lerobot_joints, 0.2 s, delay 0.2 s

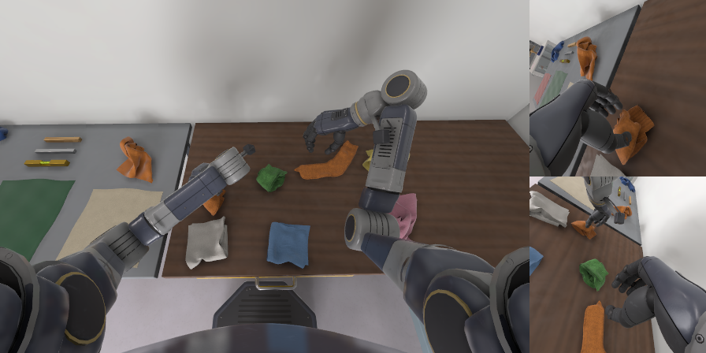R joints 8 40 3 86 43 -115 -63, 501 -158 993, 1 6 -100, 26 96 6, 30, tips 15 24 124, 22 70 126, 4 69 125, -12 70 121, -27 72 110. L joints 31 35 -78 93 -2 -112 91, 452 174 854, -11 8 -99, -61 -79 0, 40, tips 15 -19 125, 21 -74 125, 4 -74 125, -12 -75 122, -27 -77 109. Torso joints 624. Base. Head 0 57. Camera 104 0 1471, 54 0 -84, 0 -100 0
{"right_j1.pos": 8.1, "right_j2.pos": 40.0, "right_j3.pos": 3.2, "right_j4.pos": 86.3, "right_j5.pos": 42.9, "right_j6.pos": -115.1, "right_j7.pos": -62.9, "right_grip.pos": 32, "right_thumb_x.pos": 14.7, "right_thumb_y.pos": 24.3, "right_thumb_z.pos": 124.4, "right_index_x.pos": 21.5, "right_index_y.pos": 69.7, "right_index_z.pos": 125.7, "right_middle_x.pos": 4.1, "right_middle_y.pos": 69.4, "right_middle_z.pos": 124.9, "right_ring_x.pos": -12.4, "right_ring_y.pos": 69.7, "right_ring_z.pos": 121.4, "right_little_x.pos": -27.1, "right_little_y.pos": 72.0, "right_little_z.pos": 109.5, "left_j1.pos": 30.6, "left_j2.pos": 35.5, "left_j3.pos": -78.1, "left_j4.pos": 93.2, "left_j5.pos": -1.9, "left_j6.pos": -111.8, "left_j7.pos": 91.0, "left_grip.pos": 42, "left_thumb_x.pos": 15.1, "left_thumb_y.pos": -19.0, "left_thumb_z.pos": 124.5, "left_index_x.pos": 21.2, "left_index_y.pos": -74.4, "left_index_z.pos": 125.4, "left_middle_x.pos": 3.8, "left_middle_y.pos": -74.5, "left_middle_z.pos": 125.1, "left_ring_x.pos": -12.3, "left_ring_y.pos": -74.8, "left_ring_z.pos": 121.6, "left_little_x.pos": -27.5, "left_little_y.pos": -77.2, "left_little_z.pos": 109.0, "t1.pos": 623.9, "forward.pos": 0.0, "left.pos": 0.0, "turn_left.pos": 0.0, "pan.pos": -0.1, "tilt.pos": 57.4}

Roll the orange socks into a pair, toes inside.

{"right_j1.pos": 8.1, "right_j2.pos": 40.0, "right_j3.pos": 3.2, "right_j4.pos": 86.3, "right_j5.pos": 42.9, "right_j6.pos": -115.1, "right_j7.pos": -62.8, "right_grip.pos": 32, "right_thumb_x.pos": 14.8, "right_thumb_y.pos": 24.3, "right_thumb_z.pos": 124.4, "right_index_x.pos": 21.5, "right_index_y.pos": 69.8, "right_index_z.pos": 125.7, "right_middle_x.pos": 4.2, "right_middle_y.pos": 68.9, "right_middle_z.pos": 125.4, "right_ring_x.pos": -13.0, "right_ring_y.pos": 70.0, "right_ring_z.pos": 121.4, "right_little_x.pos": -27.1, "right_little_y.pos": 72.2, "right_little_z.pos": 109.5, "left_j1.pos": 32.8, "left_j2.pos": 35.9, "left_j3.pos": -77.7, "left_j4.pos": 98.2, "left_j5.pos": -2.0, "left_j6.pos": -114.0, "left_j7.pos": 89.2, "left_grip.pos": 42, "left_thumb_x.pos": 15.3, "left_thumb_y.pos": -18.6, "left_thumb_z.pos": 124.1, "left_index_x.pos": 21.3, "left_index_y.pos": -74.7, "left_index_z.pos": 125.5, "left_middle_x.pos": 3.8, "left_middle_y.pos": -74.7, "left_middle_z.pos": 125.0, "left_ring_x.pos": -12.3, "left_ring_y.pos": -74.9, "left_ring_z.pos": 121.6, "left_little_x.pos": -27.7, "left_little_y.pos": -76.7, "left_little_z.pos": 109.2, "t1.pos": 623.9, "forward.pos": 0.0, "left.pos": 0.0, "turn_left.pos": 0.0, "pan.pos": -0.1, "tilt.pos": 57.4}
